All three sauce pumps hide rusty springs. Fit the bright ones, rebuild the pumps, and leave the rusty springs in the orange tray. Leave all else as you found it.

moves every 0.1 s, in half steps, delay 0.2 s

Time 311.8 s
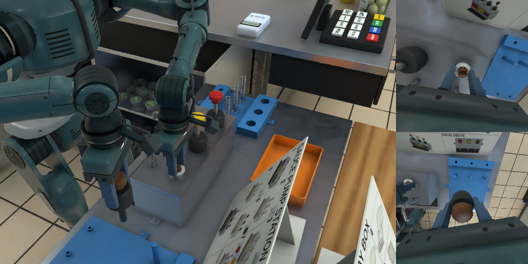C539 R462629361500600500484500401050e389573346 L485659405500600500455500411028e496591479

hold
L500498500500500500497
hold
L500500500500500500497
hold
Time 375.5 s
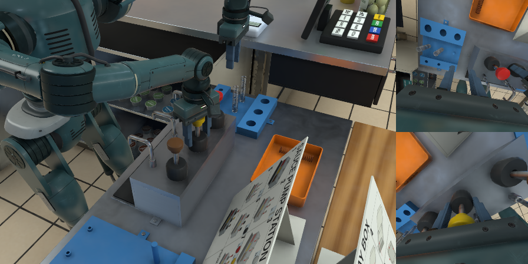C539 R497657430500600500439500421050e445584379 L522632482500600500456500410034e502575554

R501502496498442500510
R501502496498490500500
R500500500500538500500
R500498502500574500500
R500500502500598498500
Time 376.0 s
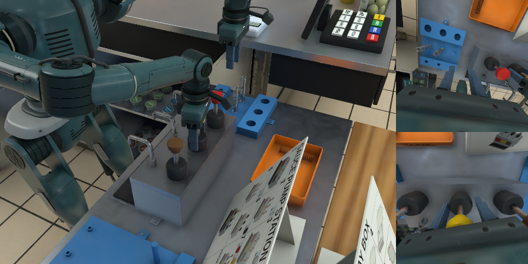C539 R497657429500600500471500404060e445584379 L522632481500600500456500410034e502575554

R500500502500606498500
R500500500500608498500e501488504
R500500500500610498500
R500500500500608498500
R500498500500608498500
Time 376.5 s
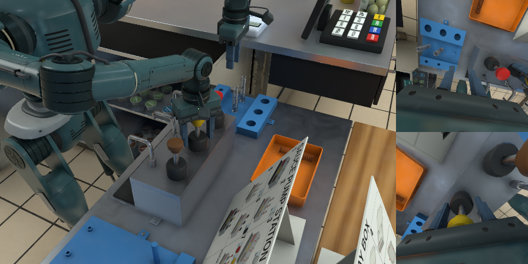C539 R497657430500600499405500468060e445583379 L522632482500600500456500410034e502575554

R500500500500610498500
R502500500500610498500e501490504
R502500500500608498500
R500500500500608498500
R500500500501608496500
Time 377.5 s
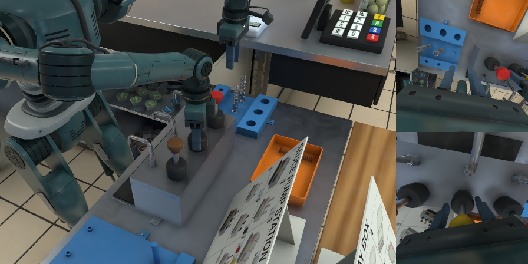C539 R497657430500600500519500598060e446578381 L522632482500600500456500410034e502575554

R500498500500608498500e501482508
R500498500502608498500
R500500500502604498500
R500502500500586500500
R500500500500558500482
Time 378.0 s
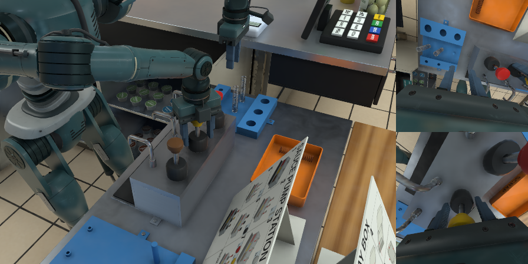C539 R497657430501600500594500533060e446574383 L522632482500600500456500410034e502575554

R500498500500510500500
R500500500500464500500
R500500500500426502500
R500500500500400502500
R500500500500392502500
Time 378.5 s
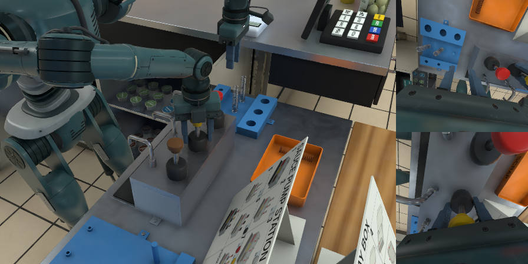C539 R497657430500600499596500529051e446574383 L522632482500600500456500410034e502575554

R498500500498392502500
R498500500497392504500e500508498
R498500500497392504500
R498500498495392503500
R496500497495392503500
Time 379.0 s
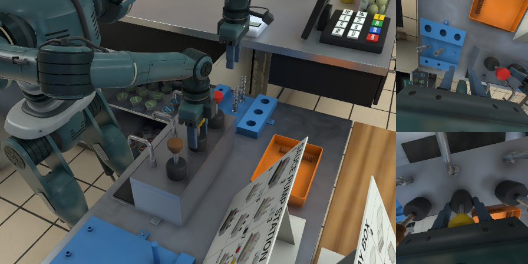C539 R497657430501600501523499597051e445577381 L522632482500600500456500410034e502575554

R496500497494390503500
R497500495494390501500
R497500495494392501500
R497500495494392501500e502502502
R499500496496390501500
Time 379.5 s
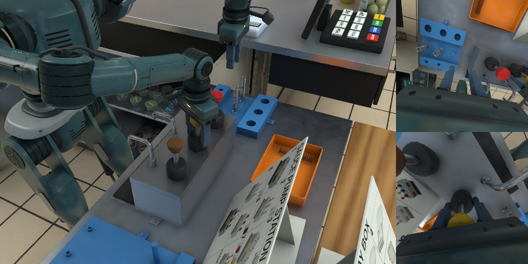C539 R497656431500600501435499576051e445580380 L523632482500600500456500410034e502575554

R499500494496392499500
R499500494496392499500
R499500494496392499500
R499500494496392501500
R501500494498392502500e500500500
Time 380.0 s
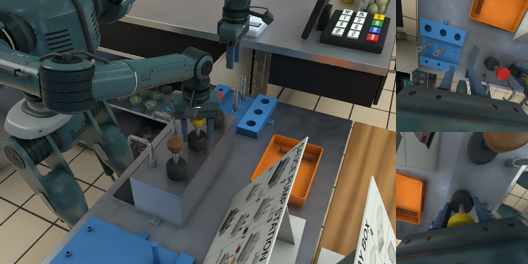C539 R497656431500600500404500471051e445583379 L522632482500600500456500410034e502575554

R501500494498392502500
R501502494496392501500
R501502496496392501500
R503502496496398501500
R503502496496436501500
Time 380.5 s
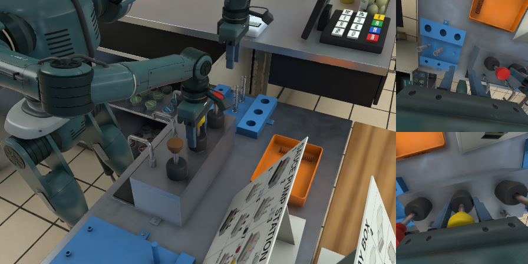C539 R496656430501600501476501403051e445584378 L522632482500600500456500410034e502575554

hold
hold
hold
R500500500500500500500
hold
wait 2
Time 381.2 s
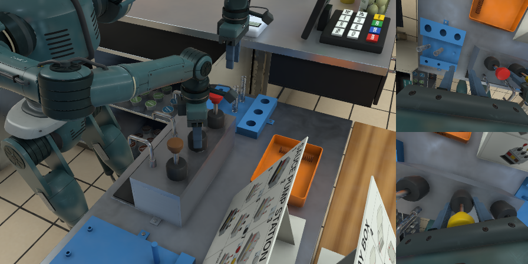C539 R496656430500600501505501400051e445585378 L522632482500600500456500410034e502575554

R502500498496524499510
R502502498496550499509
R502502498498578500500
R500500500500598498500
R500498500500606498500
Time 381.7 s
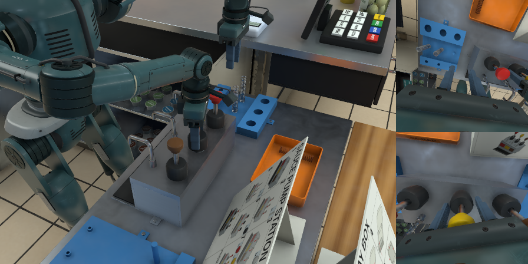C539 R497656430500600499469499405060e445585379 L522632482500600500456500410034e502575554

R500500500500608498500
R500500500502610498500e502492502
R500500500502610498500
R500500500500608498500
R500500500500608498500
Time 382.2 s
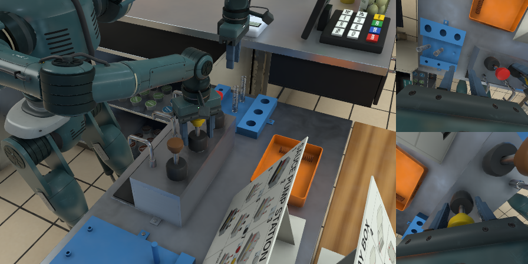C539 R497656430500600499405500468060e445583379 L522631481500600500456500410034e502574554

R500500500500610498500e500490502
R500500500500610498500
R500500500500608498500
R500500500500608498500
R500500500500608498500e499484504
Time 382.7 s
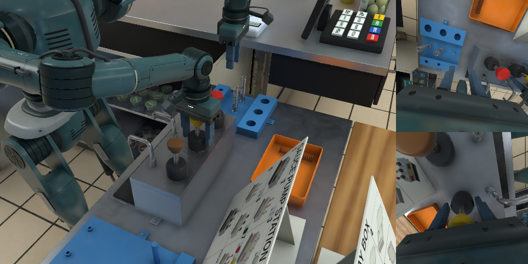C539 R497656430500600499432501573060e446581380 L522632482500600500456500410034e502574554

R500500500500610498500
R500498500500608498500
R500500500500608498500
R500500500500608498500
R500500500500610498500
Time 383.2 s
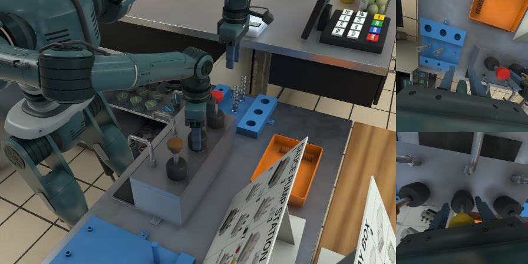C539 R497656430500600499519501598060e446579381 L522632482500600500456500410034e502575554

R500500500500608498500
R500500500501608496500
R500500500501608496500e499480506
R500500500502606498500
R502498500502586500500
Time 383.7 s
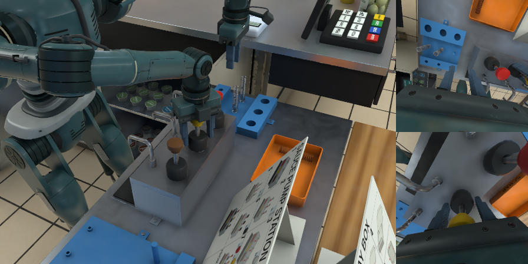C539 R497656430501600499597500523060e446575382 L522632481500600500456500410034e502575554

R500500500500558500482
R500500500500510500500
R500500500500462500500
R502498500500424500500
R500498500500400502500
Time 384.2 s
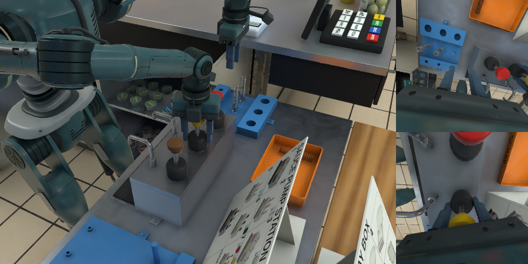C539 R497656430500600499600500492050e446574383 L522632482500600500456500410034e502575554

R500498500498394502500
R500498500498392502490
R498500500497390504500
R498500500497390504500
R498500500495392503500
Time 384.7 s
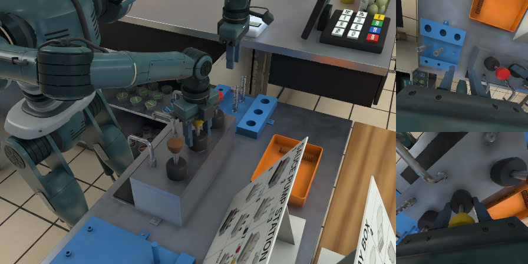C539 R497656430501600501560499580050e445578380 L522632481500600500456500410034e502575554

R498500498495390503500
R498500498494390503500
R498500498494392503500e501498504
R498500498494392501500
R499500496494390501500
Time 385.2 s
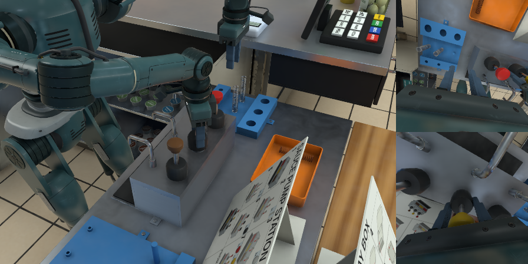C539 R497656430500600502462498592050e445581379 L522632482500600500456500410034e502575554

R499500496494390501500
R499500496494390499500
R499500496496392499500
R499500496496392499500
R499500496496392499500
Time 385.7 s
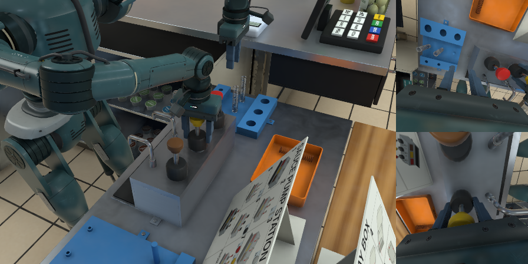C539 R497656431499600501401499513050e445583379 L522632482500600500456500410034e502575554

R501500496496392499500
R501500496496390499500e500498500
R501500496496390499500
R501500496496392499500
R501500496496392499500
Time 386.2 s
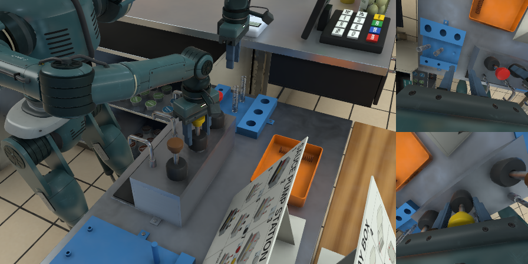C539 R497656430500600501439500421050e445584379 L522631482500600500456500410034e502574554

R501500496496390499500
R503500496496398499500
R502500498496438499500
R502500498496478499500
hold
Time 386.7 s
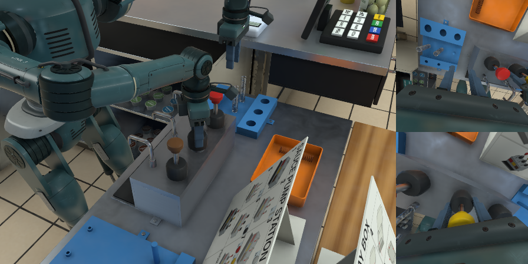C539 R497656430500600501524501403050e445586378 L522632482500600500456500410034e502574554

hold
R502500498496524499511
R502500498496552499500
R500500500498578498500e501486504
R500500500498598498500
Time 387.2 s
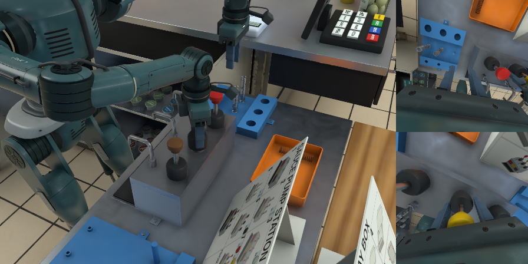C539 R497656430500600500507500400061e445586378 L522632481500600500456500410034e502574554

R500500502500606498500
R500500500500608498500
R498500500500610498500
R500500500500608498500
R500500500502610498500
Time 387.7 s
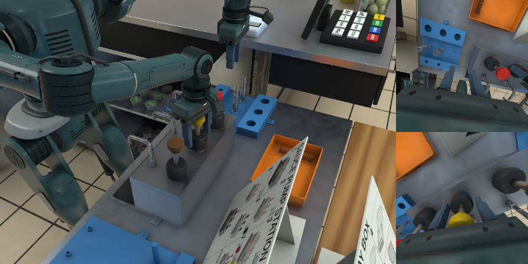C539 R497656430500600499427500432061e445584379 L522631482500600500456500410034e502575554

R500500500502608498500
R500500500500608498500e501486504
R500500500500608498500
R500498500500610498500
R500500500500610498500
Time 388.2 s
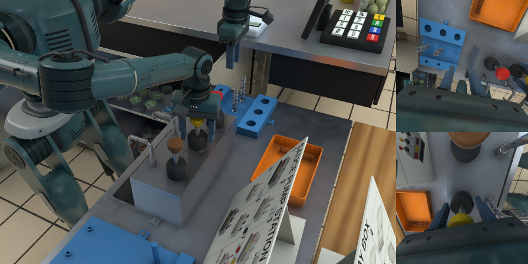C539 R497656430500600499408500539061e445581380 L522631482500600500456500410034e502575554

R502500500500608498500
R500500500500608498500
R500500500500608498500
R500500500500608498500
R500500500500610498500e501484506
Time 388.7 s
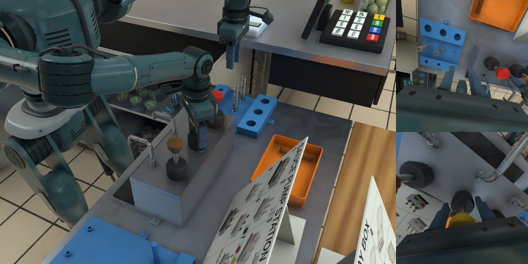C539 R497656430500600499488501599061e446580380 L522632482500600500456500410034e502575554

R500500500500610498500
R500500500500608498500
R500498500500608498500
R500500500500608498500
R500500500500604498500
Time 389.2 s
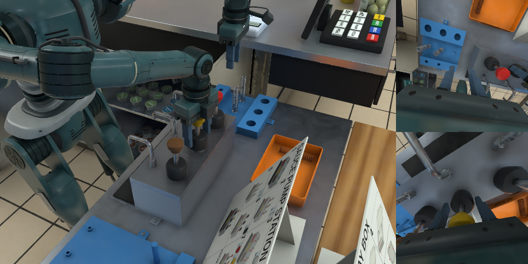C539 R497656430500600499580501560061e446576382 L522632482500600500456500410034e502575554

R500500500500586498500
R500500500500558498482
R500500500500508500500
R500500500500462500500
R500500500500426502500
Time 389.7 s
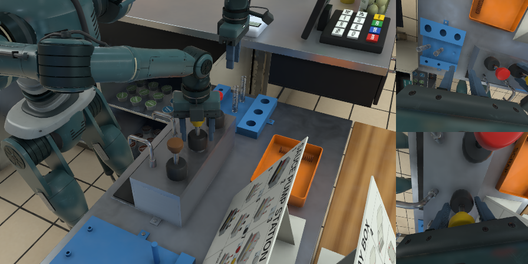C539 R497656430500600499600500500054e446575382 L522632482500600500456500410034e502575554

R500500500500402502500e500506498
R500500500500392502500
R498500500499390504500
R498500500497392504500
R498500500497392504500
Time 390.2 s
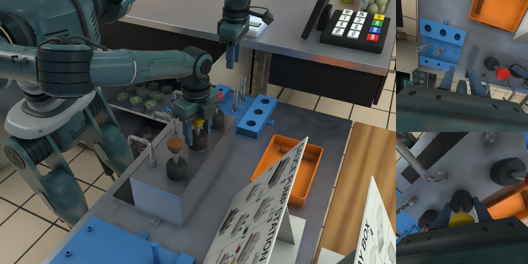C539 R497655430501600500568499573051e446576381 L522632482500600500456500410034e502575554

R498500500495390503500
R496500497495390503500
R496500497495392503500
R496500497495392503500
R496500497496390501500
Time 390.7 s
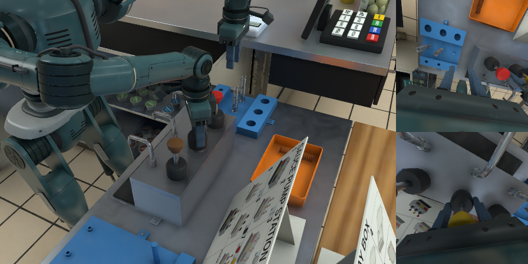C539 R497655430501600501471499596051e445580379 L522632482500600500456500410034e502575554

R499500496496390501500e502500502
R499500496496390501500
R499500496496392499500
R499500496496392499500
R499500496496392499500
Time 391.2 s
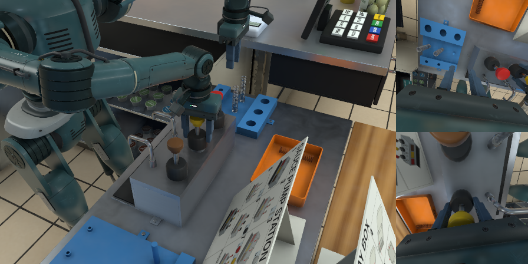C539 R497655431500600501403500523051e445582379 L522632482500600500456500410034e502574554

R501500496498392502500
R501500496498390502500
R501498496498392502500
R501498496498392502500
R501496496496390501500
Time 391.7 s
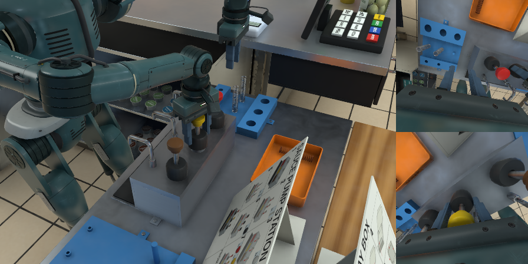C539 R497655430500600501439501421051e445584378 L522632482500600500456500410034e502574554

R501494496496392501500e503496505
R502494498496392501500
R502496498498398502500
R500498500500438502500
R500498500500480500500
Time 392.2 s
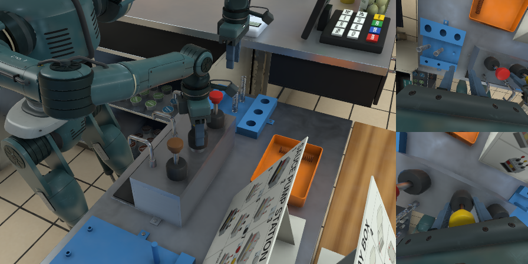C539 R497654430500600499528499404051e445585378 L522632482500600500456500410034e502574554

hold
R500500502500500500500
R500498502
R500486500500502500500
R500472500500504500500
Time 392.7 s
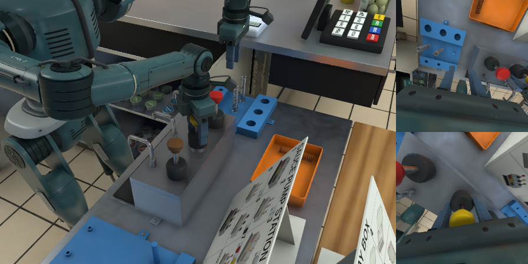C539 R497654430500600499544499410051e445585378 L522632482500600500456500410034e502574554

R500454500500508500500
R500440500500510500500
R500436502500510500500
R498432500500512500500 L498498498
R497424495500514500500e490456501 L495494489
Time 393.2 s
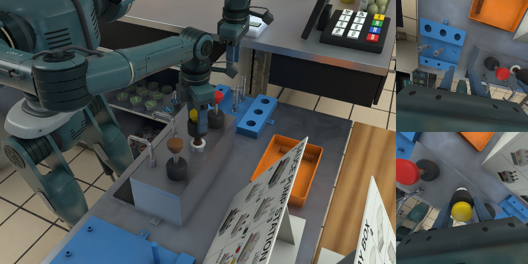C539 R497641430500600499538499407051e444578378 L522632482500600500456500410034e502574554

R493420489500516500500e484454496 L489490476
R486420472502518500500e474458482 L476492452
R476424452502520500500 L465496431
R467442433500520500500 L459502418
R460460422500520500500 L458504413
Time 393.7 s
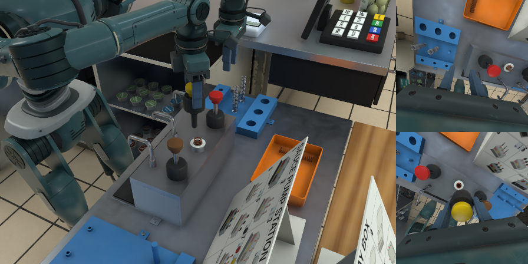C539 R494620424501600500522500403051e438567374 L517630472500600500456500410034e505573546

R457478415500520502500 L458506411e512490417
R458490411500518502500 L458510413e507492418
R458496411500516500500 L458514413e504498416
R458498413500516500500 L459520416e500506415
R462498424500514502500 L463532420e495512419
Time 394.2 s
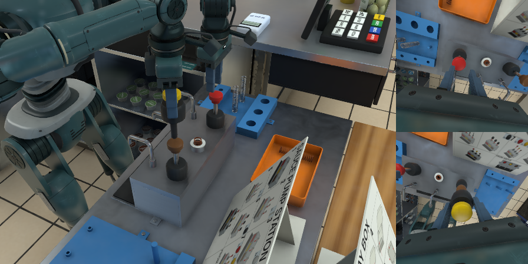C539 R482614401501600500505500400051e420566359 L506632448500600500456500410034e508571523

R470498439500510502500 L466544429e494520428
R480498459498506500500 L473554448e494524441
R487498476498504500500 L483554465
R493498489 L492544483
L499530496
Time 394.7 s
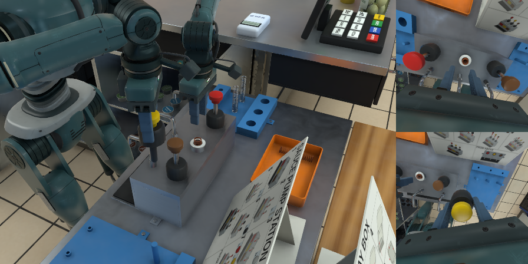C539 R475613386500600499496499400051e410568353 L498643431500600501456501410034e506575506

L500514500
hold
hold
hold
hold
L502510500
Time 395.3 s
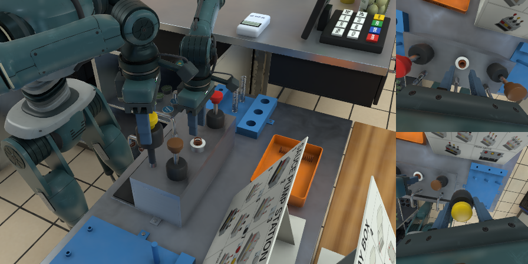C539 R474613385500600499495499400051e408568352 L497649430500600500456500410034e506579503

L502522498
L502538498
L502544500
L500536500
L500524500
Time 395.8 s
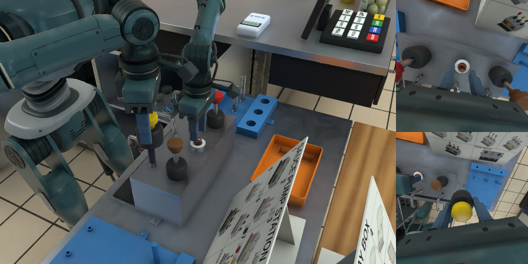C539 R474613385500600499496499400051e408568352 L497656430500600500455500410034e507583503

hold
L500502500
L500500500500500500497
hold
L500500500500500500497
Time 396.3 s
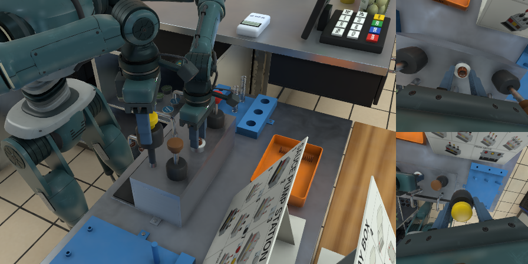C539 R474613385500600499496499400051e409568352 L497659430500600500455500410034e507585502

hold
L500500500500500500497
hold
L500500500500500500497
hold
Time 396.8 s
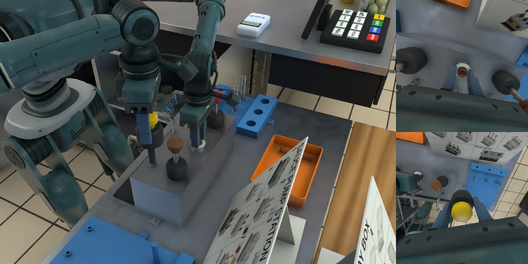C539 R474613385500600499496499400051e409568352 L497659430500600500455500410025e507585502

L500500500500500500497
hold
L500500500500500500497
hold
L500500500500500500497
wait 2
L500482500e498484498
L500460500
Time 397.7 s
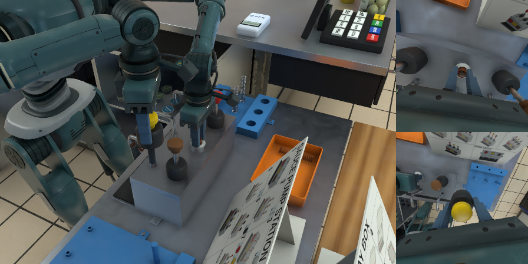C539 R474613385500600499496499400051e408568352 L497659430500600500455500410020e507585502

L500436500
L500422502
L500422502
L500432500500502502500e495464505
L506452499500502500500
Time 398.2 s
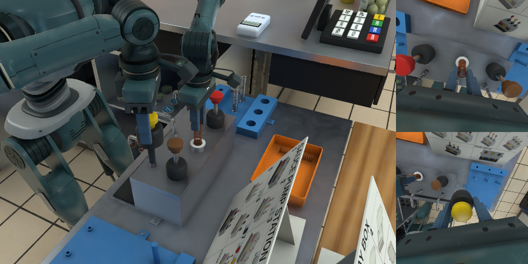C539 R474613385500600499496499400051e409568352 L497642430500600500456500410020e506576504

L518476502499500496500
L546500506495500489500
L575514511492500485500
L593526515490500482500
L603532516491502481500e508514529
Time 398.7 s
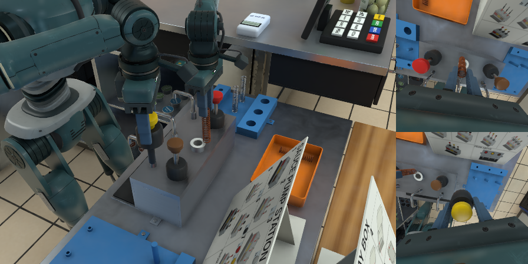C539 R474613385500600499496499400051e408568352 L507637431507600496455500411020e506573508

L607536515491502481500e507514525
L605536515491500481500
L607538517491500481500
L605536517491500481500
L605536517491500481500
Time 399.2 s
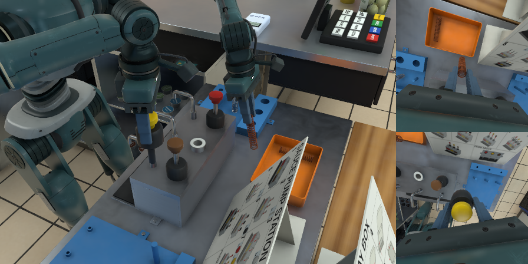C539 R474613385500600499496499400051e408568352 L536646435524596487454500411020e509579515

L603536514491502481500
L591532513490502482500e502524502
L575526513492500487500
L551518507495500489500
L532510504497500494500
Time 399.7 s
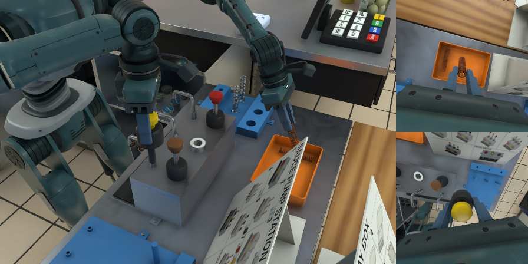C539 R475613385500600499496499400051e408568352 L560655438537590480452500412020e509586516

L514504502
hold
hold
L498500498500500498500
hold
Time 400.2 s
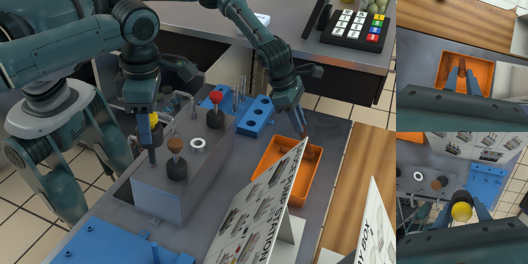C539 R474613385500600499496499400051e409568352 L566657439541589478453500412020e509589516

L498508498
L498524498
L496544497
L496562497
L494562501500500502500
